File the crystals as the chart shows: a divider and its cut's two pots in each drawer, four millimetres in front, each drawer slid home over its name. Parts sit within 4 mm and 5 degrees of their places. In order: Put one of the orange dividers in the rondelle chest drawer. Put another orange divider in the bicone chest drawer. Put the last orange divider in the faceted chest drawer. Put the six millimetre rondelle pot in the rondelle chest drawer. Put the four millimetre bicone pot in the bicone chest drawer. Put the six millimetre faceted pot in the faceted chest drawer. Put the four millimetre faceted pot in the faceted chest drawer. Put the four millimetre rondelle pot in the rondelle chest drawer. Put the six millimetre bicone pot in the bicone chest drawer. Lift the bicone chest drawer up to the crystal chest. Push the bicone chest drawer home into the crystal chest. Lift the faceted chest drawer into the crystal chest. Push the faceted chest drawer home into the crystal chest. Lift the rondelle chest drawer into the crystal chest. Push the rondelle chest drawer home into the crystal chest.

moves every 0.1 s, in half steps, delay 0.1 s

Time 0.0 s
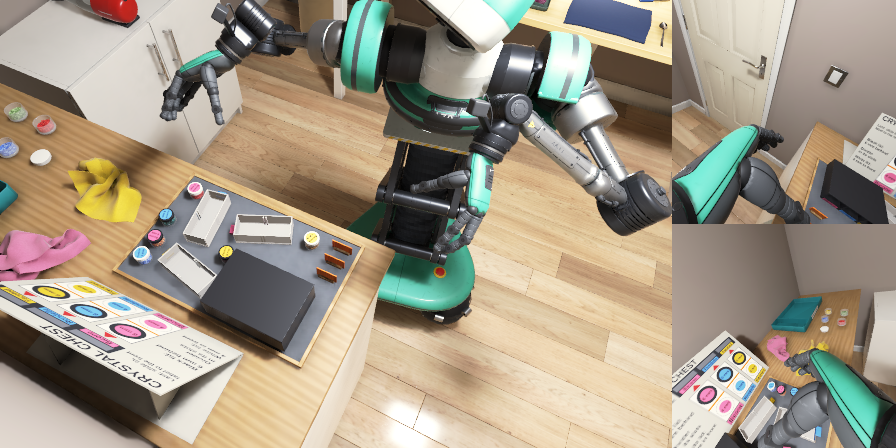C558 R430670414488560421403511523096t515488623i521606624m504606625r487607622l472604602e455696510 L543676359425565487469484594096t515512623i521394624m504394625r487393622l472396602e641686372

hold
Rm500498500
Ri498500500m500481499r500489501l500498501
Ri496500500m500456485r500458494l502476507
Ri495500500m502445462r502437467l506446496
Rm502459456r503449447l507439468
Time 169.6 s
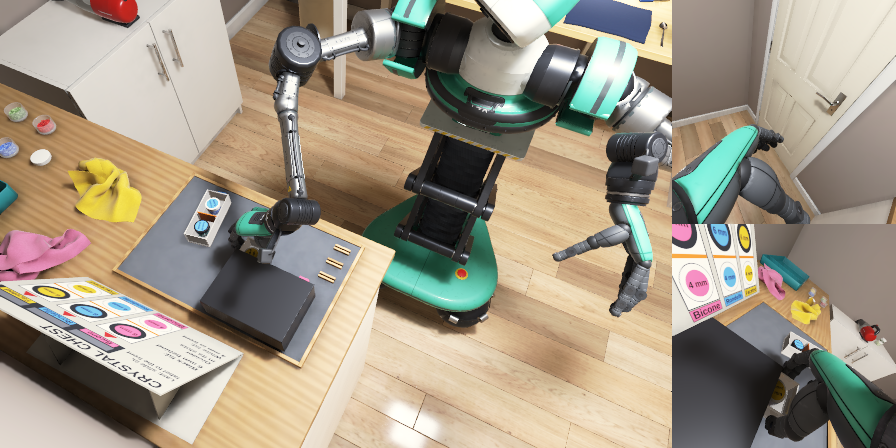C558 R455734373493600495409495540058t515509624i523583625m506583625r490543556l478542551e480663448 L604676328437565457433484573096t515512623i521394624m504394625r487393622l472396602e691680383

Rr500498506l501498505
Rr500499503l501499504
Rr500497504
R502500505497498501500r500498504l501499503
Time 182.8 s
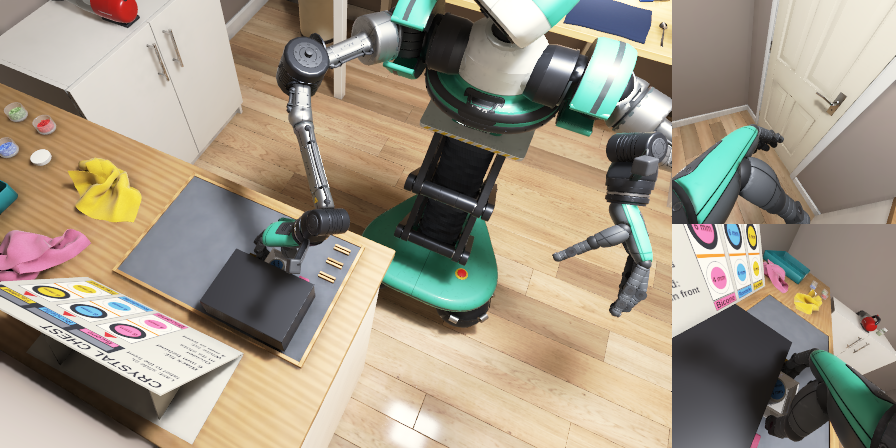C558 R470734366494599491410499543059t515509624i524583625m506583625r490543556l478542551e484665441 L604676328437565457433484573096t515512623i521394624m504394625r487393622l472396602e691680383

Rt500498500r500498506l501497504
Rr500499504l501499505
Rr500499506l500500504
R502498505497500501500r500499505l500500502
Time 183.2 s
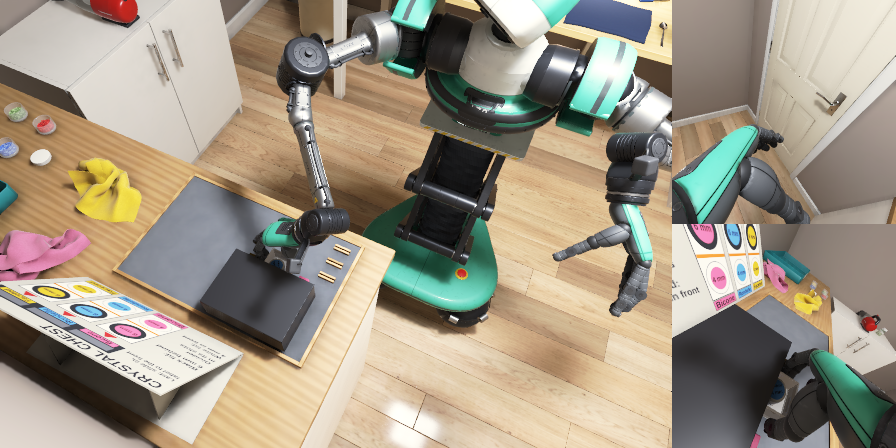C558 R470734366494599491410499543065t515506624i524587625m506587625r490541561l479539556e484665441 L604676328437565457433484573096t515512623i521394624m504394625r487393622l472396602e691680383

R505498512494498499500l500500502
R510498524488496498500
R514496533480494499500r500500501l501500502
R518496543474492498500e462486571
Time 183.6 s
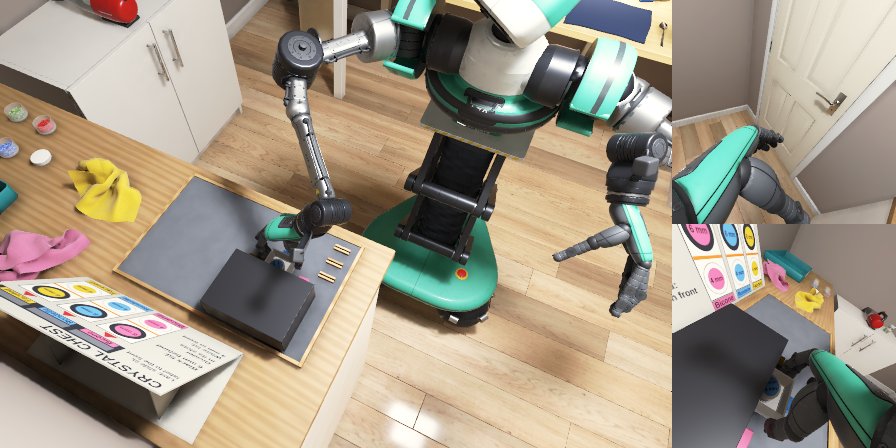C558 R471734369495599484409502541065t515506624i524587625m506587625r490540565l478539558e481664445 L604676328437565457433484573096t515512623i521394624m504394625r487393622l472396602e691680383

R523496546473492495500
R533498527480494496500
R538498505490496497500
R527500487496498498500
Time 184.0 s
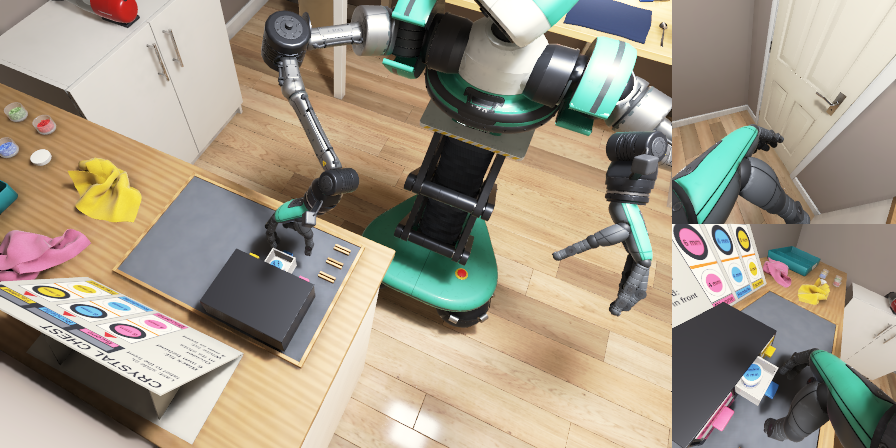C558 R477733376498594467407510535065t515506624i524587625m506587625r490540566l479539559e474662459 L604676329437564457433484573096t515512623i521394624m504394625r487393622l472396602e691680383

R511500483
R498500483
R491500484
R487500477
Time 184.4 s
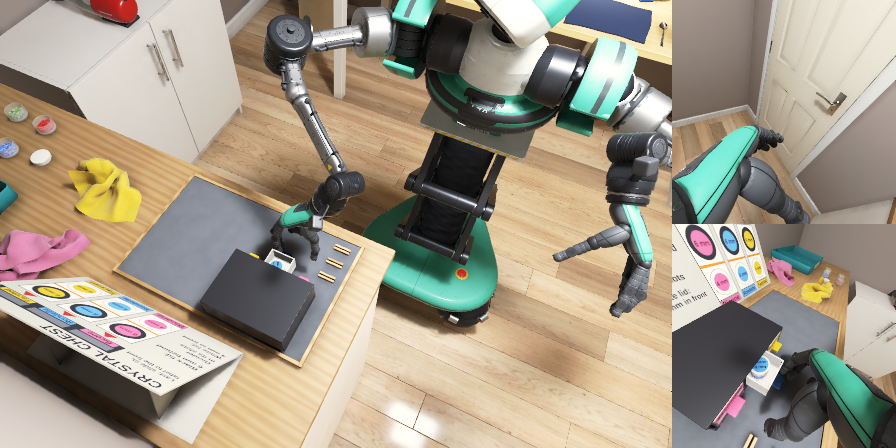C558 R479733372499594467407511535065t515506624i524587625m506587625r490540566l479539559e475663456 L604676328437565457433484573096t515512623i521394624m504394625r487393622l472396602e691680383

R483498468
R482498466
R485500469
R491500479
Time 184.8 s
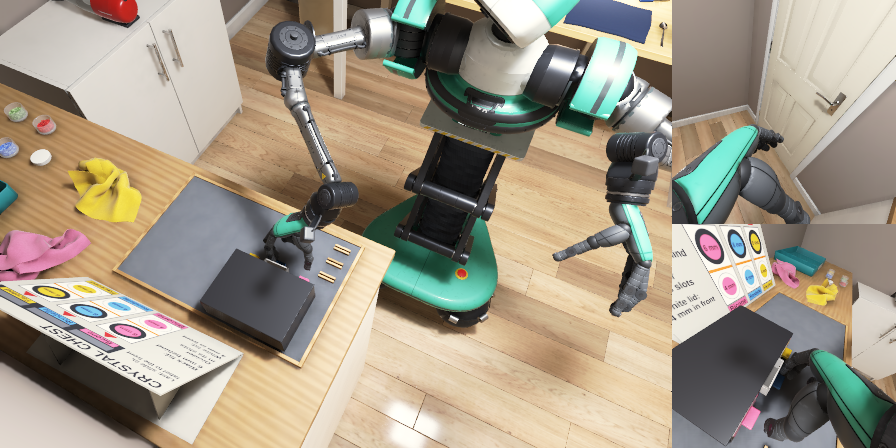C558 R476733366499594467407511535065t515506624i524587625m506587625r490540566l479539559e477664452 L604676328437565457433484573096t515512623i521394624m504394625r487393622l472396602e691680383

R496498491
R497498496
hold
R499500497
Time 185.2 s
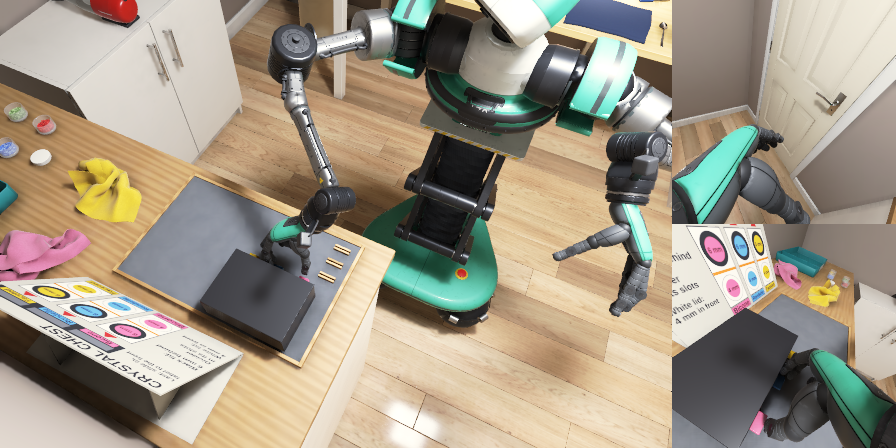C558 R475733364499594467407511535065t515506624i523586625m506587625r490540566l479539559e478664450 L604676328437564457433484573096t515512623i521394624m504394625r487393622l472396602e691680383

hold
Ri502501500
hold
R500500500
R504498509e498490508
R509494521i502501500
R519476537
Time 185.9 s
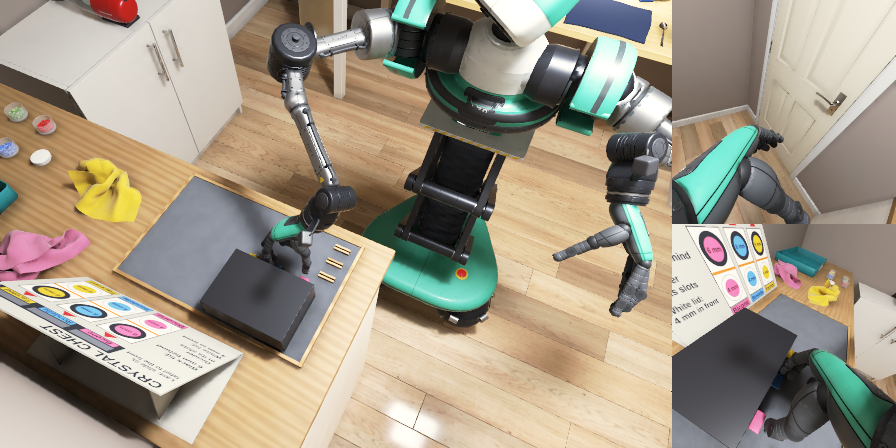C558 R475733365499594467407511535065t515506624i524587625m506587625r490540566l479539559e478664451 L604676328437565457433484573096t515512623i521394624m504394625r487393622l472396602e691680384

R525458552i499500500
R527436555
R527426555
R524430549e493470539 Le501500498
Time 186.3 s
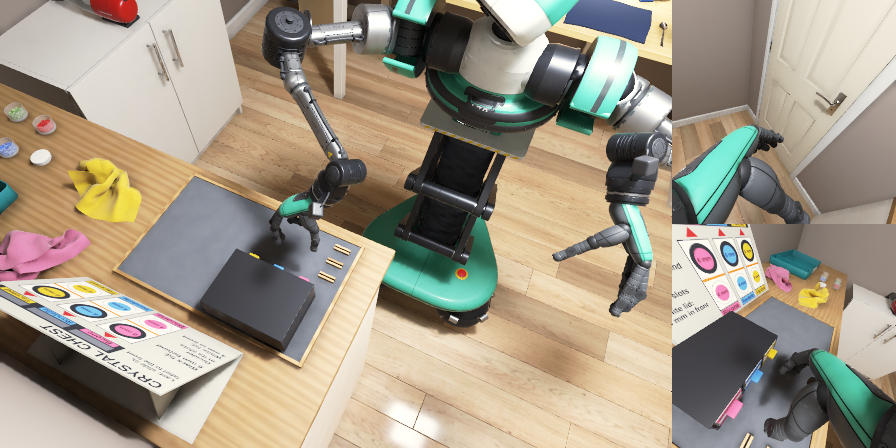C558 R480723375499594466407511535066t515506624i524587625m506587625r490540566l479539559e475660459 L604676328437565457433484573096t515512623i521394624m504394625r487393622l472396602e691680384

R520442540
R515460528
R509472516
R504486509
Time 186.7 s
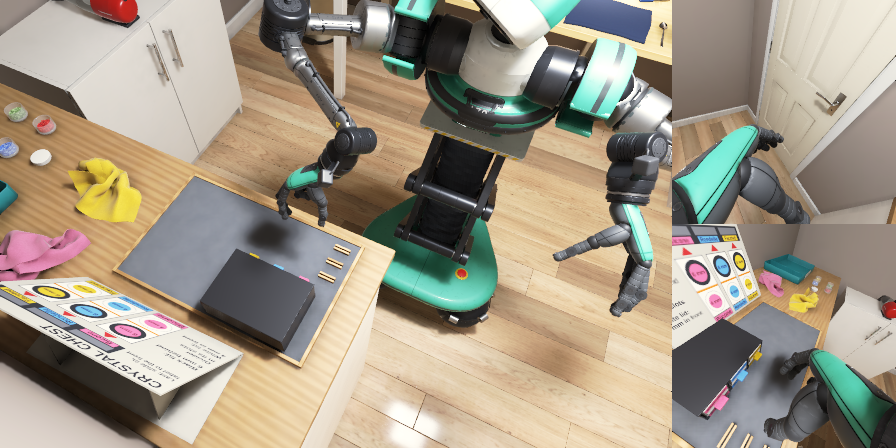C558 R484712383499594466407511535066t515506624i524587625m506587625r490540566l479539559e473655466 L604676328437564457433484573096t515512623i521394624m504394625r487393622l472396602e691680384

R503492504
hold
R500498500
hold
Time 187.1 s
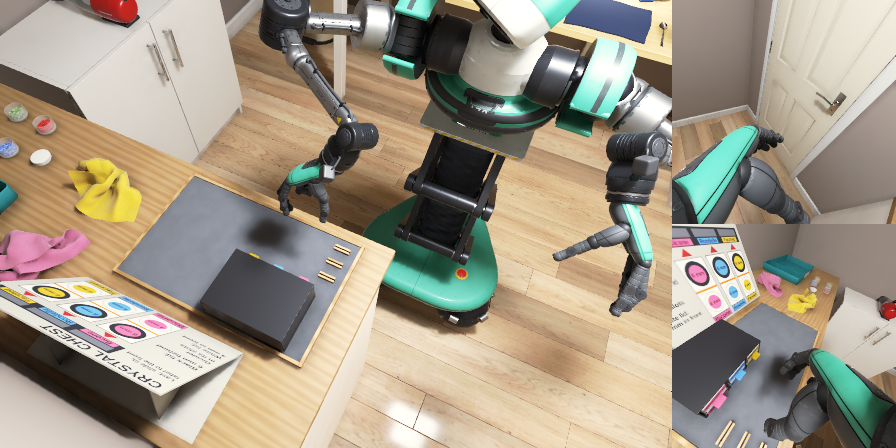C558 R485711384499594467407511535066t515506624i524587625m506587625r490540566l479539559e473655467 L604676328437565457433484573096t515512623i521394624m504394625r487393622l472396602e691680384

hold
hold
hold
hold
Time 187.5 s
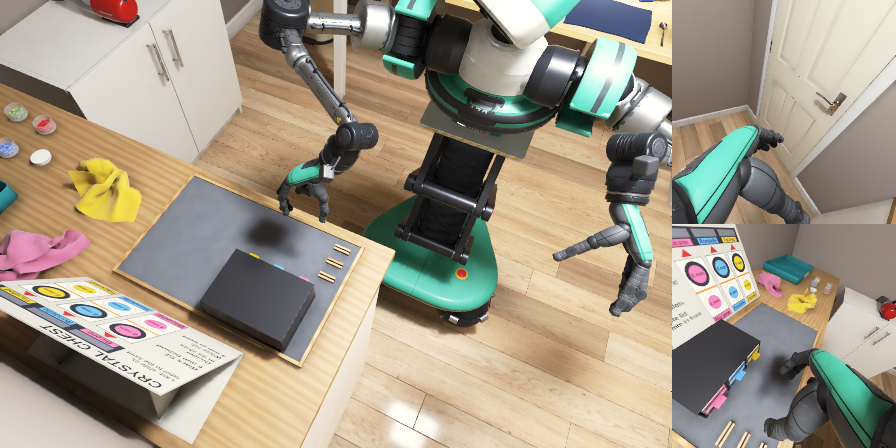C558 R484710384499594467407511535066t515506624i524587625m506587625r490540566l479539559e473655467 L604676328437565457433484573096t515512623i521394624m504394625r487393622l472396602e691680384

hold
hold
hold
hold
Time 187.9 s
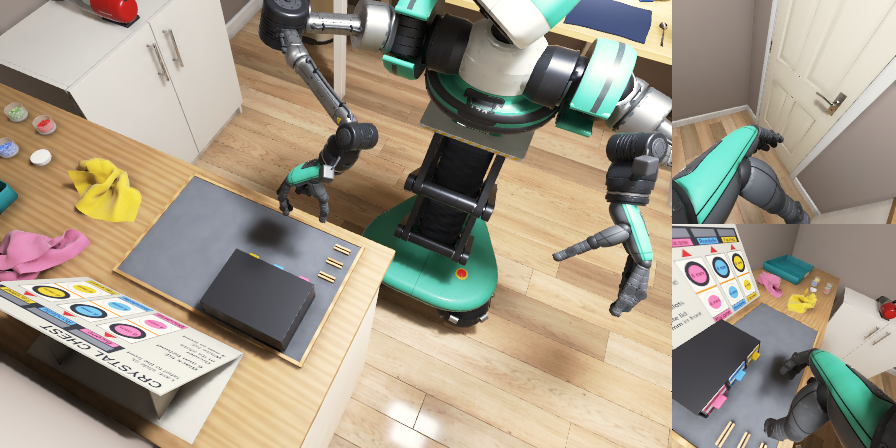C558 R484711384499594467407511535066t515506624i524587625m506587625r490540566l479539559e473655467 L604676328437565457433484573096t515512623i521394624m504394625r487393622l472396602e691680384

done
